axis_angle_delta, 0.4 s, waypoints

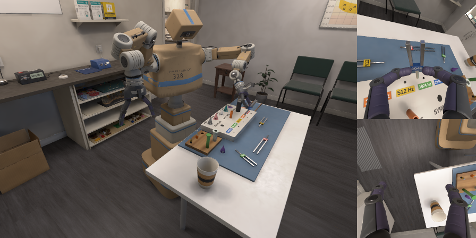R 418 -527 251, 0 0 -100, 0 100 0, 126, tips 0 -74 146, 0 74 147. L 543 142 146, 74 -26 -63, 5 -90 42, 19, tips 0 19 131, 0 -17 131. Base. Camera 1064 -828 634, -68 55 -49, 62 78 2

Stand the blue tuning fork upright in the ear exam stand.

right position: 0.0 -0.1 0.0; rotation: 0.60 -0.80 -0.02 0.1
left position: 1.0 -9.3 -2.2; rotation: 0.73 -0.55 -0.41 26.3; gripper: 0.5; thumb: 0.0 -1.6 -1.0; index: 0.0 2.3 -1.5
base: 0.0 0.0 0.0
